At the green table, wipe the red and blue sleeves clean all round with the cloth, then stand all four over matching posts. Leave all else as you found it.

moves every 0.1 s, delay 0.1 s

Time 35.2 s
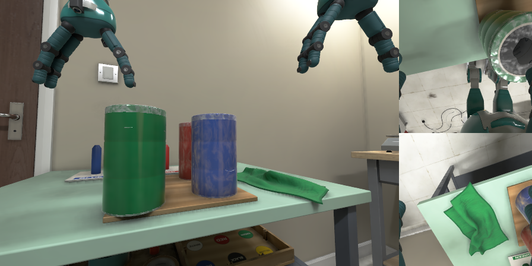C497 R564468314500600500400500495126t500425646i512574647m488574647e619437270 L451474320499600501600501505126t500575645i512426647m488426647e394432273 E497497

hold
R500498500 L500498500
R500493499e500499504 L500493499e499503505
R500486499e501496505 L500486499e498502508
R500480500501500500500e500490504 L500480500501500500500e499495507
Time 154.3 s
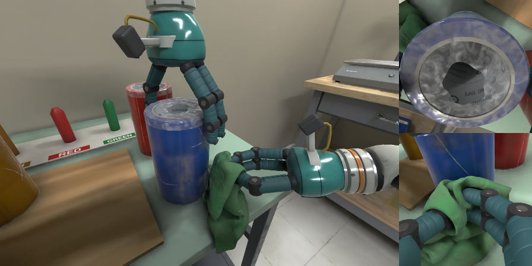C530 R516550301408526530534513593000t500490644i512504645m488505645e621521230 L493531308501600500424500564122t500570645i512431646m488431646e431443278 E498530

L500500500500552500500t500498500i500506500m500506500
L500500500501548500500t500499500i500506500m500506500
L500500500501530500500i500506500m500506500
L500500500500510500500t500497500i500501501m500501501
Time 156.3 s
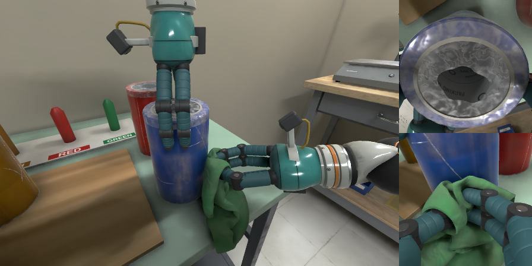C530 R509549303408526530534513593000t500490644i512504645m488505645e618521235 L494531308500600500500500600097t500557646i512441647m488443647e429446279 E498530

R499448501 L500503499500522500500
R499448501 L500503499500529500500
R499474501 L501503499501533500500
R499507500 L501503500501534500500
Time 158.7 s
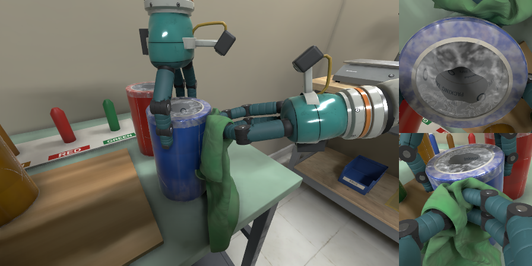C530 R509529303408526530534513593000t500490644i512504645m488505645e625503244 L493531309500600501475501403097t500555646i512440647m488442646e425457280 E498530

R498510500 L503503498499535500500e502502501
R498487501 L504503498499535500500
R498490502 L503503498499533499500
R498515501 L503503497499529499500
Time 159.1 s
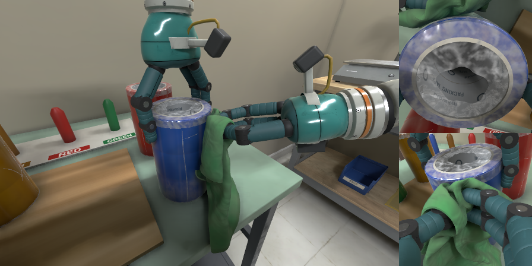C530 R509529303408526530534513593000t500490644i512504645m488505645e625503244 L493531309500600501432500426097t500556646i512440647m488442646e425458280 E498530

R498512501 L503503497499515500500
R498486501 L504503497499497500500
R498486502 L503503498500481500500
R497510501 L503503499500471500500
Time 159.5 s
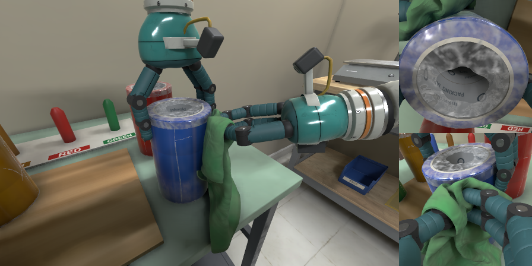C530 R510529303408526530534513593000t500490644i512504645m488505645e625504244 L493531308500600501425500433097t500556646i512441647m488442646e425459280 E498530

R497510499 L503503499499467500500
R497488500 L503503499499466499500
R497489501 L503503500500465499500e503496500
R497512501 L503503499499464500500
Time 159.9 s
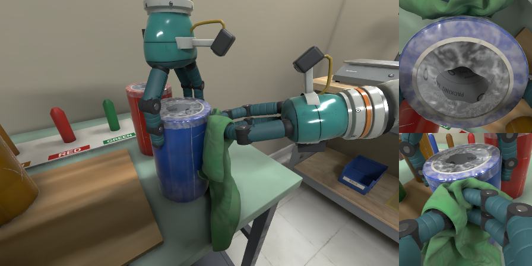C530 R510529303408526530534513593000t500490644i512504645m488505645e625504244 L493531308500600501465501406097t500556646i512441647m488442646e424458280 E498530

R497510499 L503503499499464500500
R497487500e503484509 L503503499500464500500
R497490501e502488508 L502503500500465500500
R497516501 L502503500499465499500
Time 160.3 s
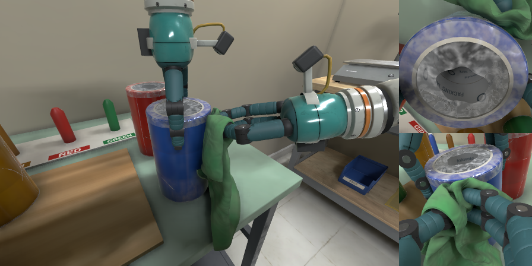C530 R509528303408526530534512593000t500490644i512504645m488505645e625503244 L493531308499600501516501401097t500556646i512441647m488442646e425456280 E498530

R497530499 L502503499499458499500
R498525500 L502503499500450500500
R498529501 L502503499500446500500
R498539500 L502503500499446499500e503494500
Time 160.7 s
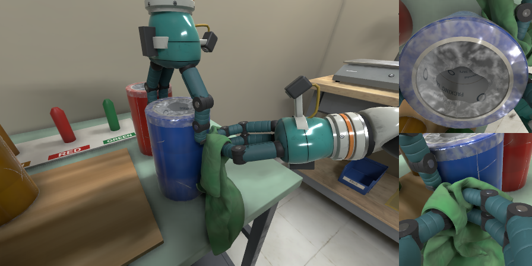C530 R509539304408526530534513593000t500490644i512504645m488505645e623511241 L493531308500600501572501431097t500556646i512441647m488442646e426455280 E498530

R498519499 L501503501499445499500
R498482500 L501503501499445500500
R499466501 L501503500500444500500
R499473500 L501503499500445500500
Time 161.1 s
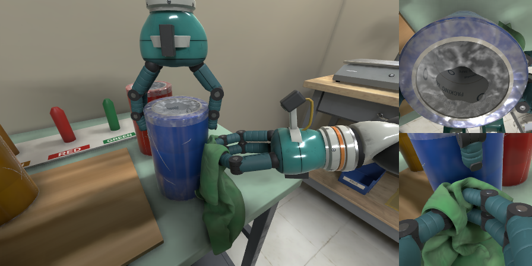C530 R509540303408526530534513593000t500490644i512504645m488505645e621516239 L493531308500600500600500504097t500556646i512441647m488442646e427452280 E498530

R499474499 L500502499500451500500
R499468500 L500502500500458499500
R499485501 L500503501500463499500
R500513500 L501502500500465500500e503495499
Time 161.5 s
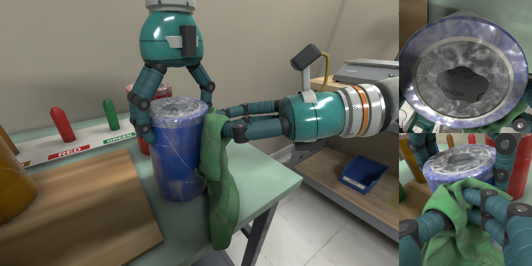C530 R509528303408526530534513593000t500490644i512504645m488505645e625503245 L493531308500600500575500566097t500556646i512441647m488442646e427450280 E498530

R500511499e498508497 L501502500500465500500
R500487500 L501502500500465499500
R499490500 L500502501500465499500
R499514500 L500502501500464500500
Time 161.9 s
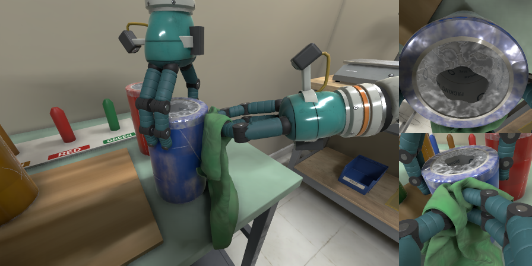C530 R509528303408526530534513593000t500490644i512504645m488505645e625502245 L493531308500600500533500594097t500556646i512441647m488442646e428448279 E498530

R499512500 L501502500500464500500
R500489500 L502502500500464500500e505494499
R500497500 L501502500500459500500
R499528501 L501502500500451500500
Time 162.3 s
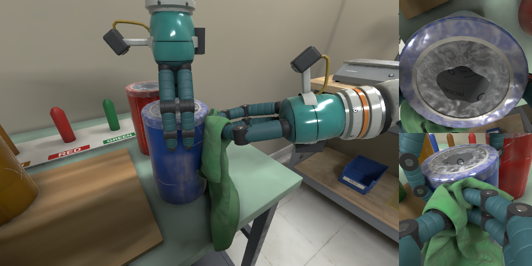C530 R509529303408526530534513593000t500490644i512504645m488505645e625503245 L493531308500600500481500598097t500556646i512441647m488442646e429446279 E498530

R499535500 L502502500500447500500
R499518500 L502502500500445499500
R499518500 L502502501500445499500
R498533499 L502502502500445500500e509489498
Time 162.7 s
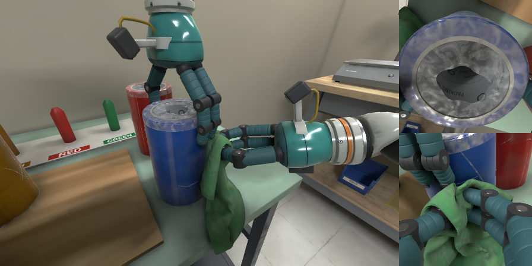C530 R509540303408526530534513593000t500490644i512504645m488505645e622513240 L493531308500600500417500556097t500556646i512441647m488442646e430443278 E498530

R498518500 L502502501500452500500
R497482500 L503502501500463500500
R497470501 L502502502500477499500
R496484501
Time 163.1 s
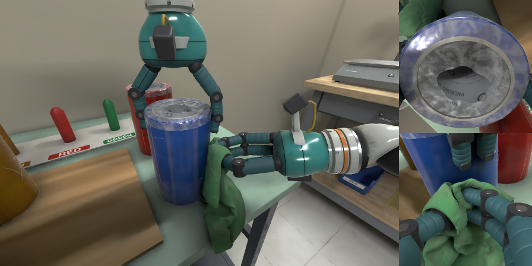C530 R510541303408526530534513593000t500490644i512504645m488505645e621516238 L493531308500600500400500498097t500557645i512441647m488443646e433439277 E498530

L502502500500497500500
hold
hold
hold
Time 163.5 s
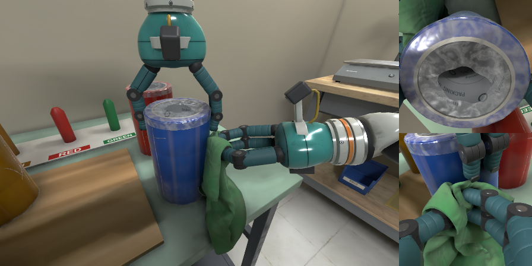C530 R509539303408526530534513593000t500490644i512504645m488505645e622513240 L493531308500600500400500494097t500557645i512442647m488443647e433439277 E498530

R499504500 L504502500500508500500
R499511500 L504502500500518500500
R499529500 L503502498499533500500
R498537500 L502502497499546500500
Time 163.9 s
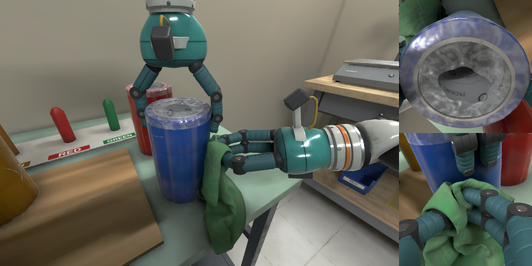C530 R509543303408526530534513593000t500490644i512504645m488505645e621515239 L493531309500600501401500512097t500557645i512442647m488443647e433440277 E498530

R497508500e496504500 L501502498500553500500
R497471501e512473518 L500502498500555500500
R497459502 L500502498500555500500
R498465501 L501502499500553500500
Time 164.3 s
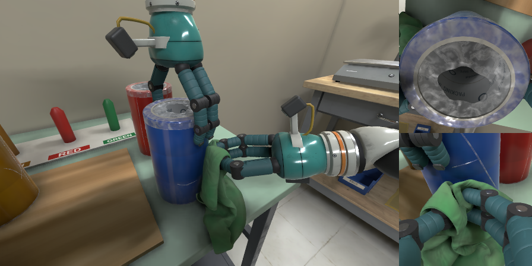C530 R509542303408526530534513593000t500490644i512504645m488505645e621516238 L493531308500600500437500578097t500557645i512442647m488443647e430444278 E498530

R499463501 L501502499500547500500e499506501
R499467501 L501502500500539500500
R499491501 L501502500500535500500
R499515501 L500502500500534500500
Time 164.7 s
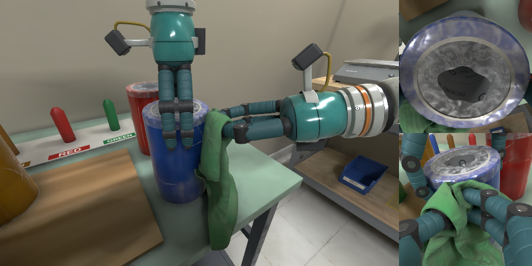C530 R509529303408526530534513593000t500490644i512504645m488505645e625502245 L493531308500600500497500600097t500557645i512442647m488443647e429447279 E498530

R499504501 L500502499501535500500
R499484501 L501502499501535500500
R499495501 L500502500500535500500t500463496m500530499
R499516501 L500502501500535499500
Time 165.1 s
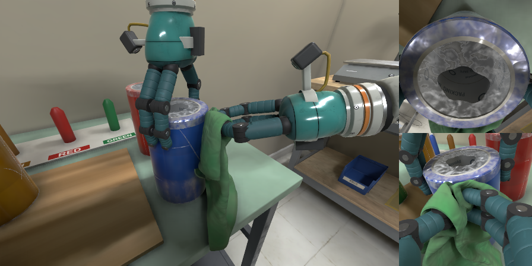C530 R509528303408526530534513593000t500490644i512504645m488505645e625503245 L493531308500600500546500589097t500557645i512442647m488443647e428449279 E498530

R499505501 L501502500501535499500
R500487501 L501502500501536500500e500502500
R500505502 L500502500501543500500
R500534501e490529488 L500502500500550499500
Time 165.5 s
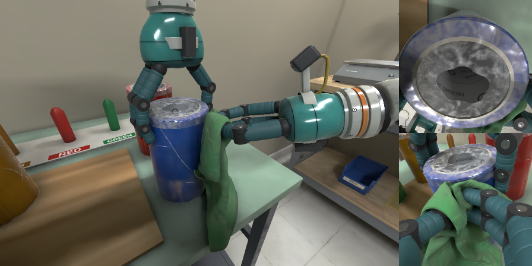C530 R509529303408526530534512593000t500490644i512504645m488505645e625504245 L493531308500600500585500552097t500556645i512441646m488443646e428451280 E498530

R500535500 L501502500500553499500
R500519501 L501502501501555499500
R500503501 L501502500500555499500
R500493501 L501502500500554499500
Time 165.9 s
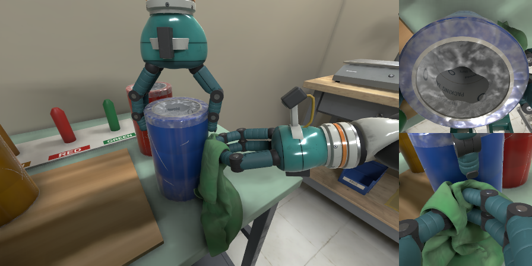C530 R509541303408526530534513593000t500490644i512504645m488505645e621514240 L493531308499600500597501477097t500556645i512441646m488442646e427453280 E498530

R500485501 L501502500500554499500e498503501
R500483501 L501502499500553499500
R500486501 L501502499500547499500
R499488501 L502502498499539499500
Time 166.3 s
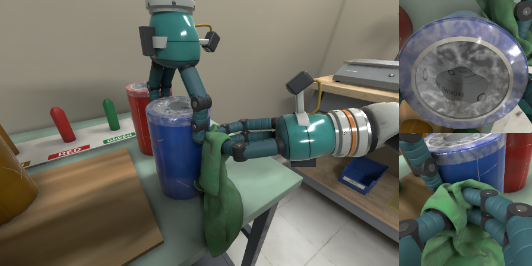C530 R509536303408526530534513593000t500490644i512504645m488505645e623510242 L493531308500600501553501416097t500556645i512440646m488442646e426455280 E498530

R499481501 L502502499499535499500
R499475501 L502502499499535499500
R499493501 L502502498499535499500
R499514500 L503502498499536499500
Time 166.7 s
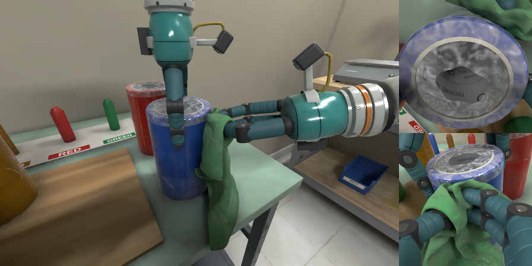C530 R509528303408526530534513593000t500490644i512504645m488505645e625503245 L493531309500600501504501400097t500555645i512440646m488442646e425457280 E498530

R499503500 L503502498499535500500e502501500
R499484501 L503502498499535500500
R498494501 L503502498499535500500
R498517500 L503502498499535499500
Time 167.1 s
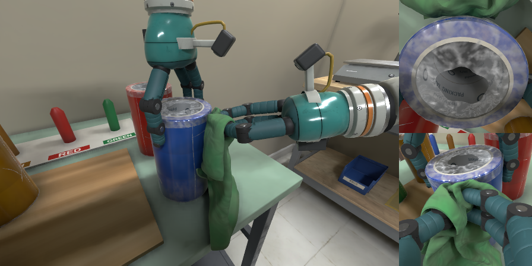C530 R510529303408526530534513593000t500490644i512504645m488505645e625503244 L493531309500600501455501411097t500556645i512440646m488442646e425457280 E498530

R498520500 L503502497499533499500
R498514501 L503502497499526500500
R498527502 L503502498499510500500
R498541501 L503502498499490500500
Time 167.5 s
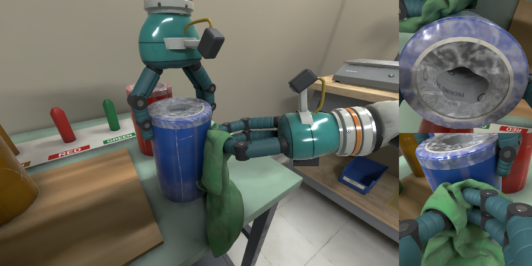C530 R510537303408526530534513593000t500490644i512504645m488505645e624510241 L493531309500600501424500436097t500556645i512440646m488442646e424459280 E498530

R497530500 L503502498499470500500
R497513501 L502502499499456500500
R496523501 L502502500500450500500e503494500
R496535500 L502502501500447500500
